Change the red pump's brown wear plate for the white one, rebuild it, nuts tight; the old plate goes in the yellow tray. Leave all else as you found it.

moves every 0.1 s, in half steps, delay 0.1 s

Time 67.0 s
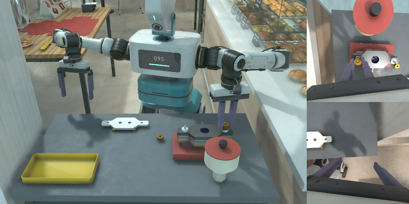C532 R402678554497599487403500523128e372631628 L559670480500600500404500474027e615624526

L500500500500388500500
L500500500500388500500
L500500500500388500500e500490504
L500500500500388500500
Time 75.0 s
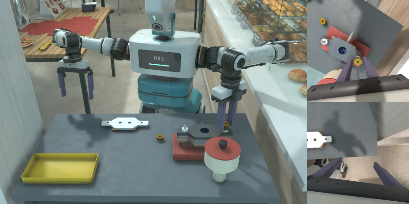C532 R402678554497599487403500523128e372631628 L559670480500600500587500550042e614616529

L500500500500610500500e502506499
L500500500500612500500
L500500500500612500500
L502500499500612500500
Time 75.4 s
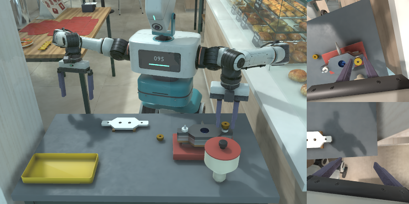C532 R402678554497599487403500523128e372631628 L559670480500600500595500469042e614618528

L500500500500612500500e502506499
L500500500500610500500
L500500500500610500500
L500500500500612500500e502506499
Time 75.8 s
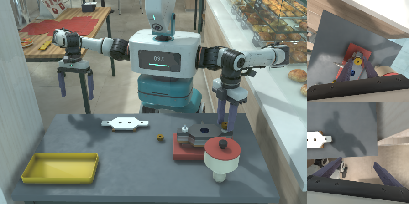C532 R402678554497599487403500523128e372631628 L559670480500600500541500409042e614620528

L500500500500612500500
L500500500500610500500
L500502500502610499500e499504498
L500500500502612499500
